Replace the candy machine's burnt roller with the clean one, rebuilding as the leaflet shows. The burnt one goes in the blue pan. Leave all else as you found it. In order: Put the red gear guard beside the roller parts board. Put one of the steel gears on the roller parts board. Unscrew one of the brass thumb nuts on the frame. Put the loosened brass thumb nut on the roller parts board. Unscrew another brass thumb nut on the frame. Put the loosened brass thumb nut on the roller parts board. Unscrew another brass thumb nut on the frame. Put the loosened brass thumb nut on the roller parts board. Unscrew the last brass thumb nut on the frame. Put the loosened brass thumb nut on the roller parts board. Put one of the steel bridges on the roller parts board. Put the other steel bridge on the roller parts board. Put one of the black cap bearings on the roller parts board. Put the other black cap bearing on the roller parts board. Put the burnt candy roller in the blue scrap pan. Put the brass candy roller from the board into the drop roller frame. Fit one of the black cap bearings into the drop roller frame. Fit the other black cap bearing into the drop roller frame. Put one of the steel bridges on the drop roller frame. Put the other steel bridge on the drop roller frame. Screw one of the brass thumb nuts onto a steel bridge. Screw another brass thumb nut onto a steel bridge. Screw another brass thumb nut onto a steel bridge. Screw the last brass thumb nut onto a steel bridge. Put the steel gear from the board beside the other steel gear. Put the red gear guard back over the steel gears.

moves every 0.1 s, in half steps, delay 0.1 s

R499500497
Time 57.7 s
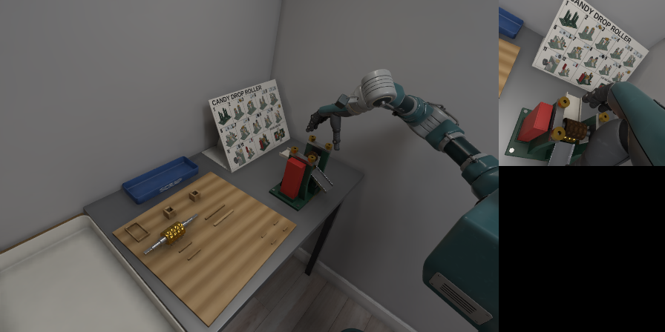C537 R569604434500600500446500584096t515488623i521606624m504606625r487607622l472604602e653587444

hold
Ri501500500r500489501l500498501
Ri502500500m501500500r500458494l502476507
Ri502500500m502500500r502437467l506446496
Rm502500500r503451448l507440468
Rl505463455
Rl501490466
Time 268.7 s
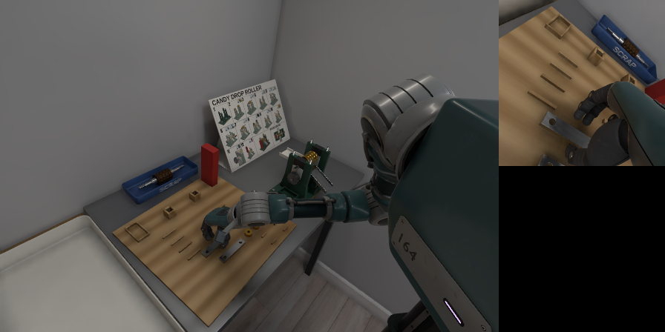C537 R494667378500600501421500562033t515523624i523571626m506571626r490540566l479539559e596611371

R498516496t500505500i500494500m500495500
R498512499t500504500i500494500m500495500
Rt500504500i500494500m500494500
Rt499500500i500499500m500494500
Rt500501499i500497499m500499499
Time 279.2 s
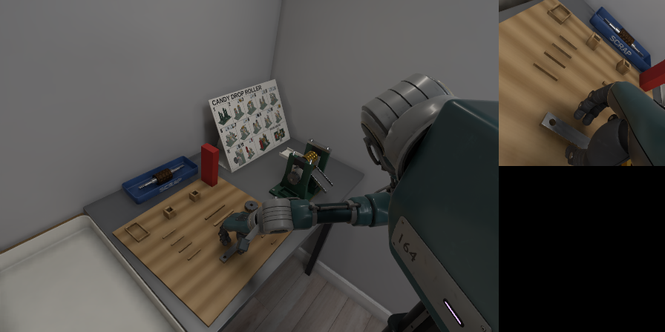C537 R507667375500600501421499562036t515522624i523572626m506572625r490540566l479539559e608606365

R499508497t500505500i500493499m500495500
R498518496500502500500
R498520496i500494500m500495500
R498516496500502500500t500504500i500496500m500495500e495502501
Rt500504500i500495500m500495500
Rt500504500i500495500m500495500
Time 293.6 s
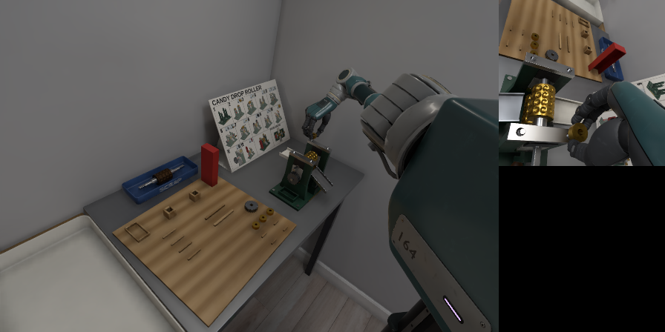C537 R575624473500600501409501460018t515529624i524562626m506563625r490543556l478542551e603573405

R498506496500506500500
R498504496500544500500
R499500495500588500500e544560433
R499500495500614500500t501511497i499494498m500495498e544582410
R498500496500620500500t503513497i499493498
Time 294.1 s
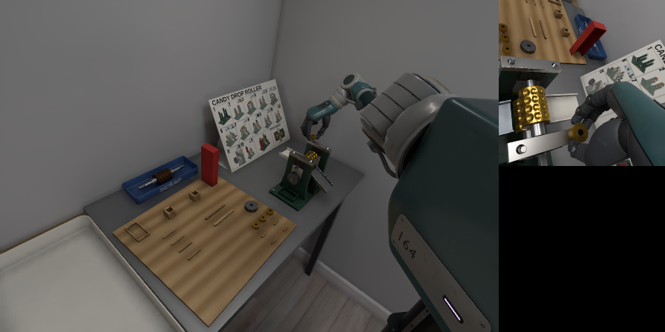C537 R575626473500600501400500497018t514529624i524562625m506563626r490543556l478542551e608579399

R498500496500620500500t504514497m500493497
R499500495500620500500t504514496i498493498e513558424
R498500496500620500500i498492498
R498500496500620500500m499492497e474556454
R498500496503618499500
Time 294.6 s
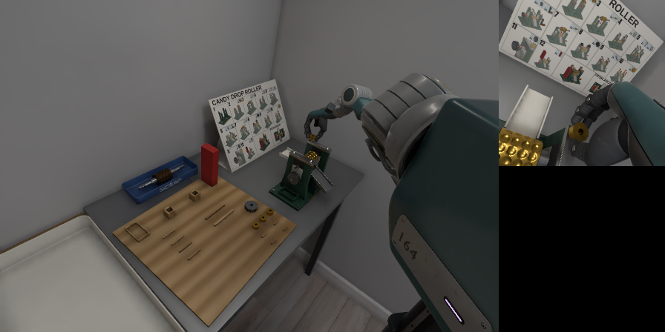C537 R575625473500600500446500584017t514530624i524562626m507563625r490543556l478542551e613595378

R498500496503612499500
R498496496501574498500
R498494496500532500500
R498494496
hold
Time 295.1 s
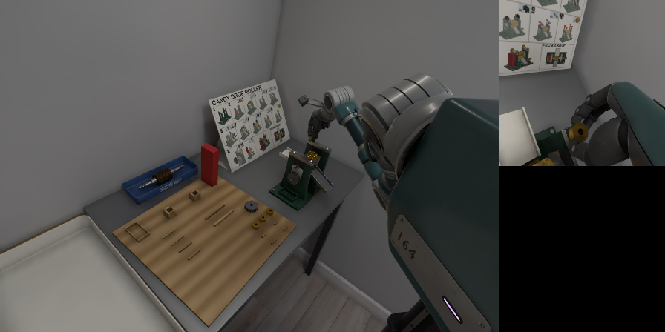C537 R575625473500600501506499600017t515531624i524562626m506563625r490543556l478542551e604604374

R498494496
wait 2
R498496496t501506499i499495499m500496499
R498498492t499500500i500499500m500499500
R497498482t500499500i500501500m500501500
R501498470t500498500i500501500m500501500
R525500473498500499500t500497500i499500499m500500499
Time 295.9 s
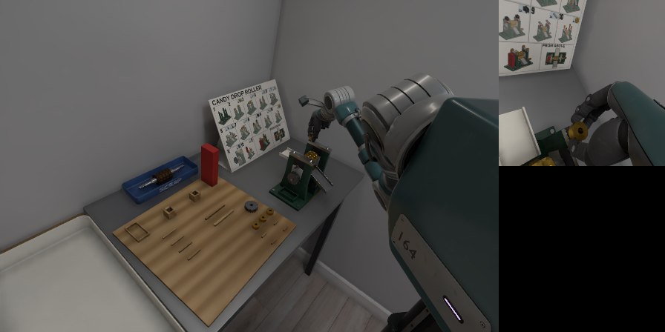C537 R575625472500600502505498600021t515530624i525565627m506566627r490543556l478542551e604605374

R547500479t500497500i499498499m500497498
R543502467t500495500i497498497m500499497r500499504l500499503
R518502455498502499500i496493497
R476500467i497492497m501502500r500498507l501498506
R444500492i499494498r500500504l500499503
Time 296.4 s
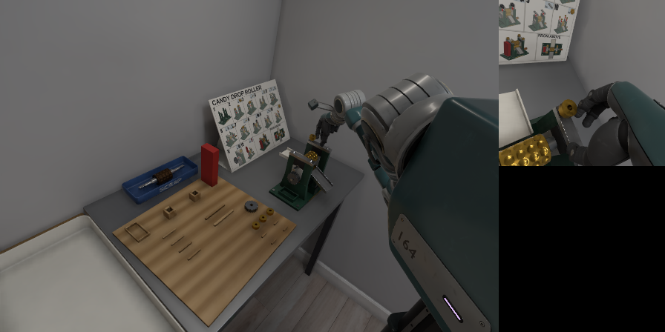C537 R581625465500600501506499600031t514525624i524573625m506569625r490542559l478541553e608605367

R426502507i500499500r500501503
R424502511i502506502r500500502l500500502
R441506525i502509503
R477508540i501503501m502510503
R526502527r500499501l501500501
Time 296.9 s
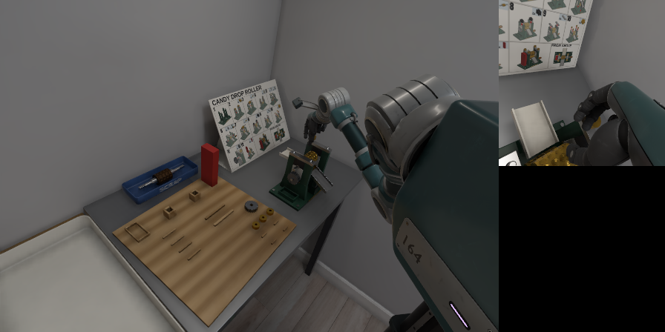C537 R567625466500600501506499600029t514524624i523569625m506566624r490541564l478540558e601607372

R558496500m500501500l501500501
R571496486r500499501
R570498484m498494499l500499501
R548500470m498492498
R517502456i498490499
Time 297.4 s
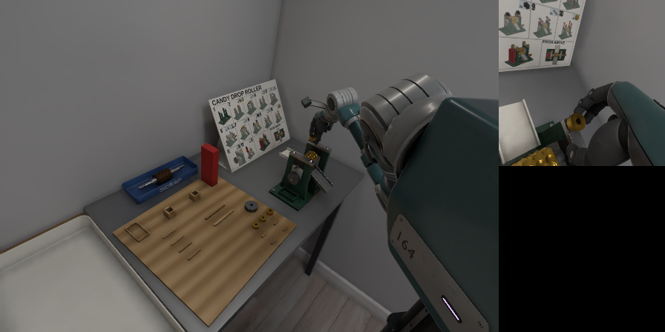C537 R578625470500600501505499600036t514524624i525578626m507572625r490540566l479539559e606605371

R472500469i499493499m501500500
R441500493i500498500m501501501
R426500507i500501500
R426502512i502508502
R440504527i502510502m501505501
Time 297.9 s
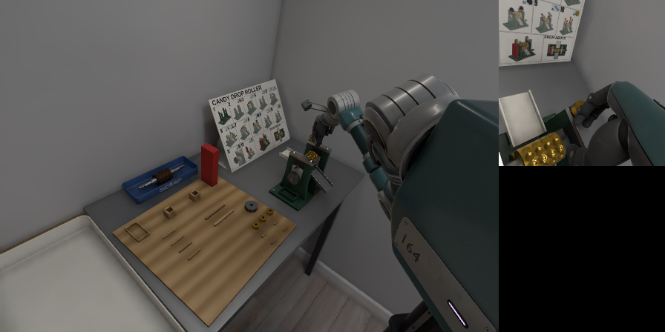C537 R575625464501600501508499600025t514524624i522562624m505565624r490540566l478539559e605607368

R476508541i501503500m502510503
R525504529m501507502
R558496500i500499500m500501500
R572494485
R570498484m499495499
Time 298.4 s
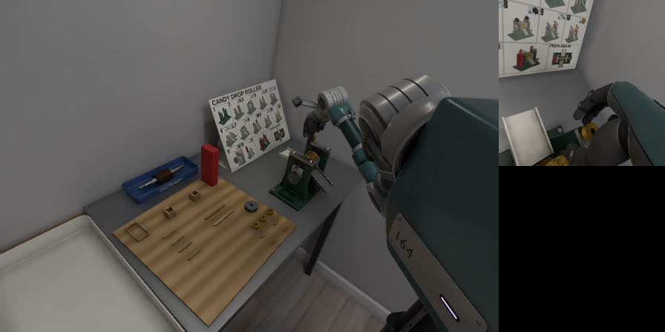C537 R571626471500600501505499600034t514524624i524571625m508575626r490540566l478539559e602606373

R545500471m499492498
R514502457i497490499m500497500
R472500469i498493499m500499500
R443500494i499497499m500501500
R426500507i501501500m500501500
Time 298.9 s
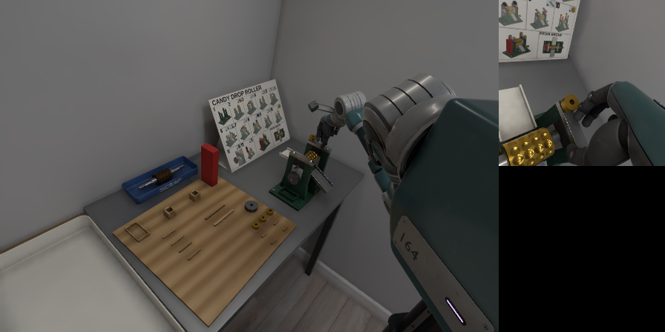C537 R580625464500600501506499600030t514523624i523568625m506569625r490540566l478539559e607607366

R424500511i502508502
R441504525i503510503m501505502
R477508540i501503501m502510504
R526504527m501506502
R558496500i499499499m500501500
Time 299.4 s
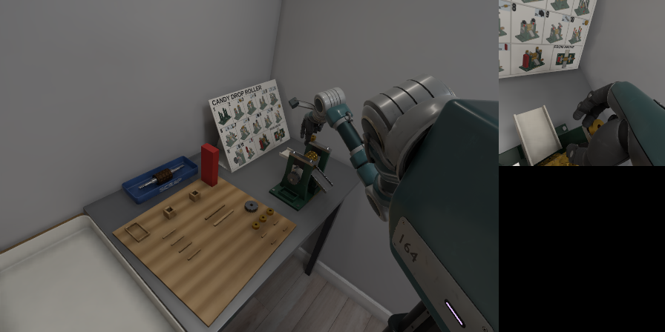C537 R567626469501600501506499600032t515524624i524571626m506570625r490540566l478539559e600607374

R571496486m500499499
R569498485m499494498
R548500470m499491498
R514500457i498490499m499497500
R472500469m499500500
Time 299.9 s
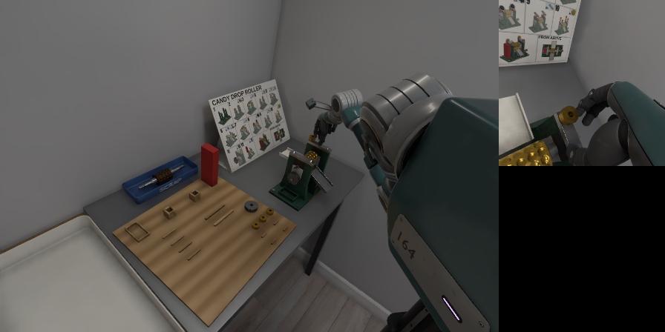C537 R581626468500600501506499600033t514524624i524573626m507570625r490540566l478539559e606606369

R441500493i500499500m500501500
R426500507
R424502511i502507501
R445506526i502509502m501505502
R479508539i501503501m502510504
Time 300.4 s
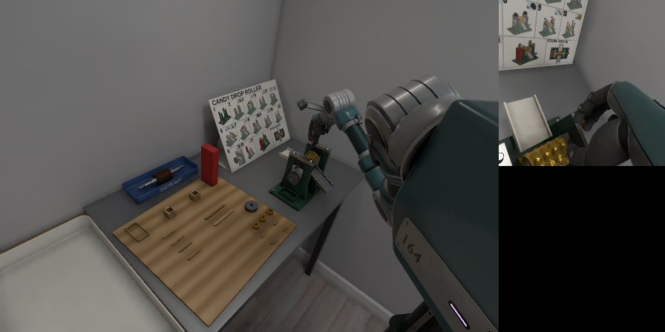C537 R571625465500600502507498600026t514524624i523568625m505562622r490540566l478539559e602608370

R526502527i500500501
R552496503i500499500m500501500
R544496501
R522500513m499494498
R502500515m499492498
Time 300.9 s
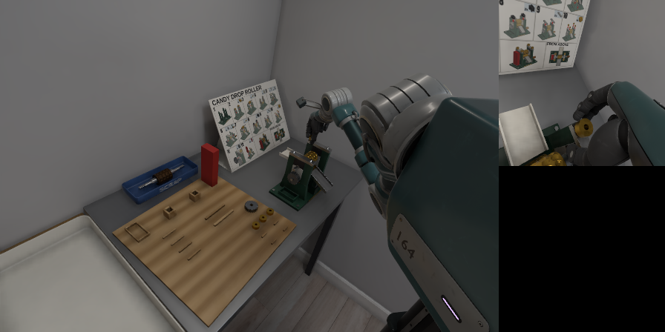C537 R574626471500600501506499600035t514524624i524571626m507576627r490540566l478539559e602606373

hold
Rm500499500
Rm500501501
hold
R499498490m500501500
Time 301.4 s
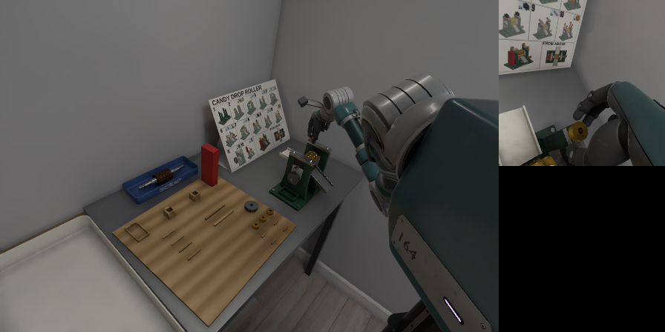C537 R575626473500600501506499600031t514523624i524570626m506569625r490540566l478539559e602606374

R497498477
R511500474
R537500480
R547500476i499495499
R532500461i497491498
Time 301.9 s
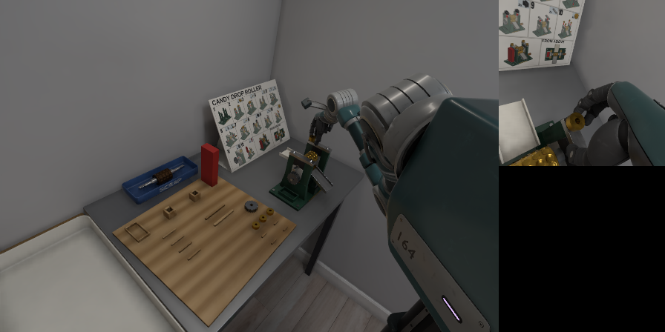C537 R578626470500600501506499600036t514524624i526577626m506571625r490540566l478539559e604606371

R494500459i498489498
R456500481i499492499e491506504
R448494502i500500501e484500523
R465482507
R485478521i502509502
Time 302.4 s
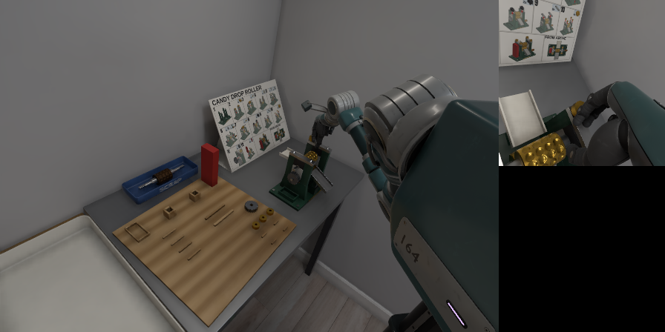C537 R576625464501600501507499600027t514523624i522562624m506568624r490540566l478539559e605607368

R496486546i502509501m501503501
R497498556i502510502m501506502
R501520533i501505501
R501524505i500499500
R500516496
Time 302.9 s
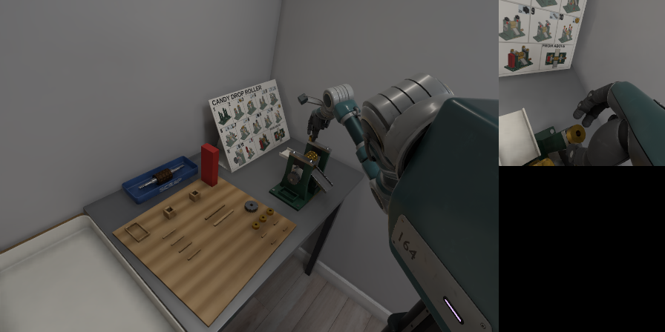C537 R574626473500600500506500600033t515524624i524572626m506571626r490540566l478539559e602605375

Rm500500499
Rm500499500
Rm500499500
hold
hold
R499498497
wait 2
R499498497500454500500
R499498497500408500500
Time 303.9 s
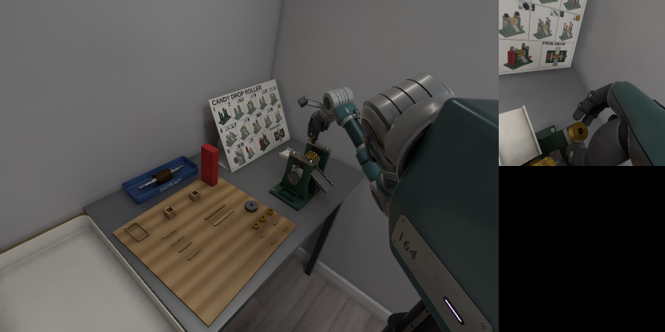C537 R575626473500600501506499600032t514524624i524570626m506570625r490540566l478539559e602605374

R504498498500382500500
R503498499502380501500e539440540
R500496500502380501500
R496496500501380503500
R497496498501380503500
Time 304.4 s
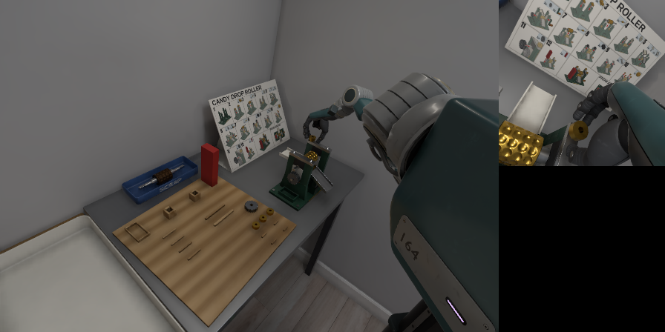C537 R575627473501600500419501558032t514524624i524570626m506570625r490540566l478539559e614589384

R498496499501380503500
R498496499500380500500
R497496498500380500500
R495498497500380500500
R498498496500388500500
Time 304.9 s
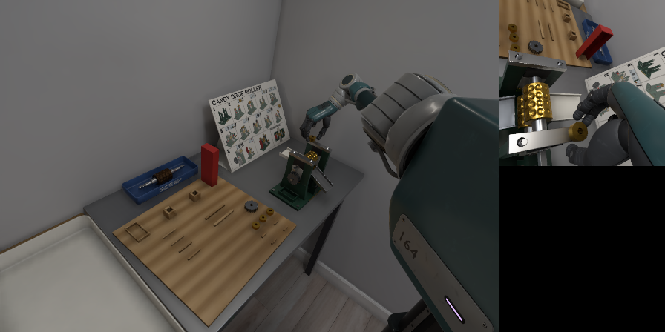C537 R575627474501600501405501469032t514524624i524570626m506570625r490540566l478539559e604576403

R499496495499426497500
R500494493499468497500
hold
hold
hold
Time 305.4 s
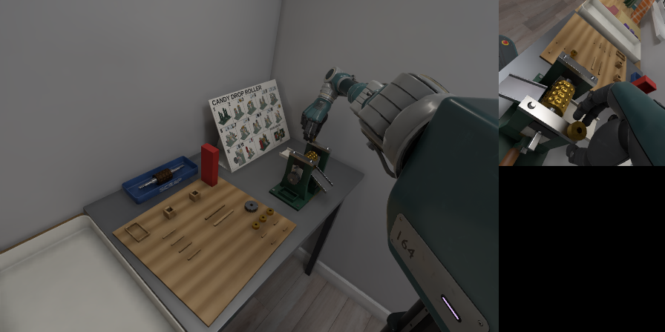C537 R575627474500600501434501425032t514524624i524570626m506570625r490540566l478539559e590566414

hold
hold
R494498490
hold
R496498491
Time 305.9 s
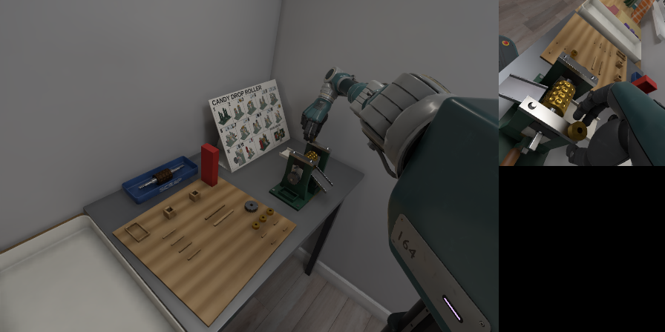C537 R574627473501600501434501425032t514524624i524570626m506570625r490540566l478539559e590566414

hold
hold
Rt501504500i499494500m500495500
R499498495500504500500
R499498495500506500500t500504500i500494500m500494500
R500498493500516500500t500503501i500494500m500494500
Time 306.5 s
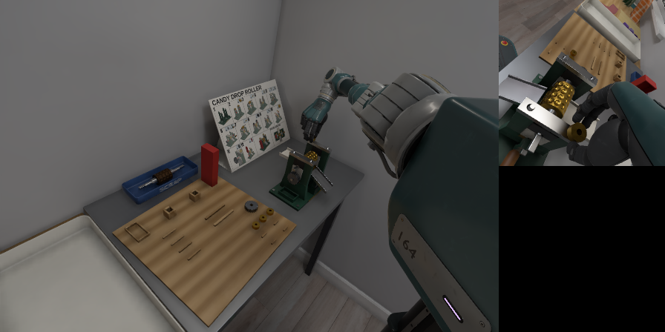C537 R574627473501600500433501426023t515527624i523565626m506566626r490540566l478539559e590567414

R498498492500548500500t500503501i500499500m500494500
R500500493500584500500t500499500m500494500
R500500493500604500500t501506498i499496499m500498499
R500498493502610501500t502513496i499493498m499496497r500501498l501501498
R499498495502612501500t503517495i499491497m499494496r500500497
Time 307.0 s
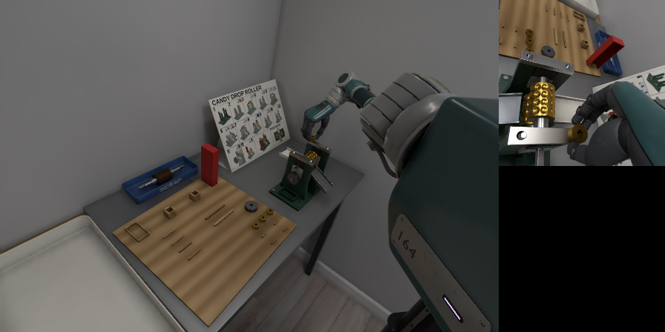C537 R574627473501600500403501475020t514527625i523562626m507562626r490540566l479539559e603575404

R499498495502612501500i499493498r500500497l501500497
R499498495500610500500m500492497r500500497l500500498e529558420
R499498495500610500500t505514496r500500497l500500498
R497498493500610500500m500491496r500500497l500500498
R497498493502610501500e492546451
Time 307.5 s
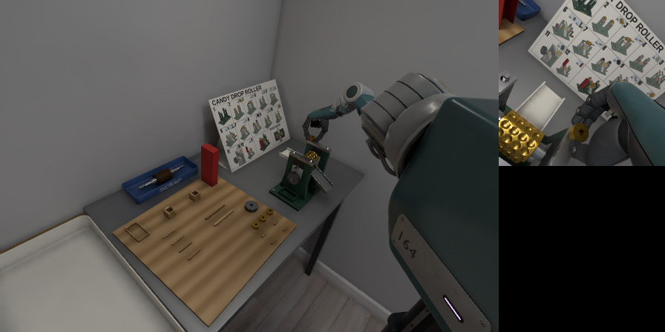C537 R575627473501600500430501571017t515530624i523561626m506564626r490540561l479539555e615592379

R499498495502610501500t503512497i499492498m499490496r500501497l501501498
R498498496500610500500e449554484
R498498496499610497500t502510497i499492497m499488495r500501498l500501498
R498498496499610497500
R499498495499612497500r499501498l500501498
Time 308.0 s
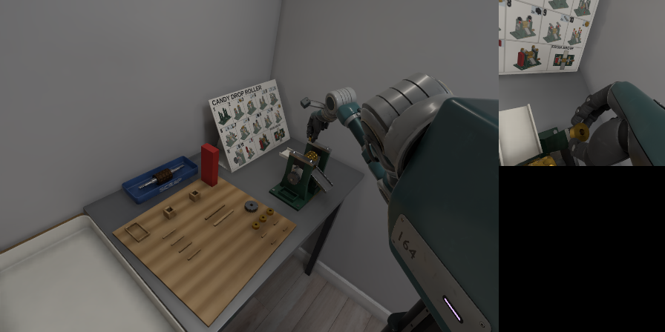C537 R574626473500600501506499600017t514531624i524561626m506565626r491541558l479541552e607603374

R500498493499606497500
R501498494499570497500t504510498m500489496r499501499l500501499
R501498494499530497500t505510498m500486495r500502499
R502498492
R502498492498502499500
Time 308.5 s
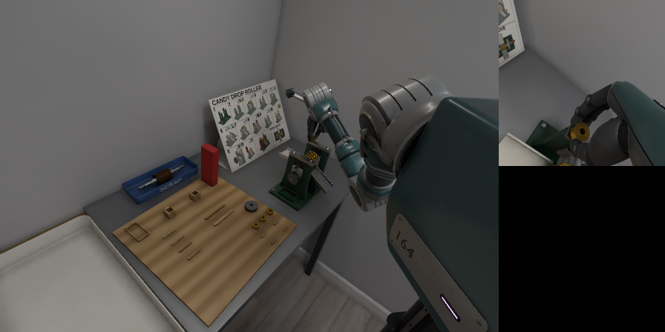C537 R574626473500600502561499580016t512532624i525560625m507566627r490543556l478542551e591608380

Rt507510497m499486494
Rt504505499i499497499m499493497
R501496494t499500500i499500500m500499500
Rt500499500i500501500m500501500
Rt500498500i500501500m500501500
R503486495t500497500i500501499m500501499
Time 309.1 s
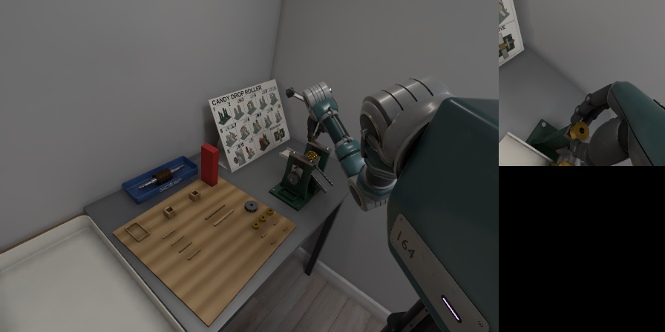C537 R574626473500600501561499579020t512531624i526563626m507569627r490543555l478542551e591608380

R501468494t500497500i499501499m500502499
R495456488500494500500t501492500i498508499m500506499r500498504l500499503
R485462475500484500500t502493500i498509499m500504499r500499503
R472478458498472499500i499507500r500498506l501498506
R459490436499458497500t502498501i500502501m500499500r500499504l500499503
